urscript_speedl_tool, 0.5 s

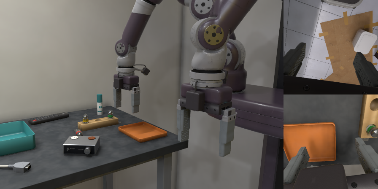R -57 266 1007, 0 100 0, -68 0 74, 94. L 132 221 547, 0 100 0, 68 0 -74, 94. Camera 1160, 0 21 98, 100 -1 0

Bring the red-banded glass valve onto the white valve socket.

speedl(in_tool([0.068, 0.031, 0.014, 0.00, 0.01, -0.56]), a=5) # right
rq_move(81) # right
speedl(in_tool([0.000, 0.000, 0.000, 0.00, 0.00, 0.00]), a=5) # left
rq_move(0) # left
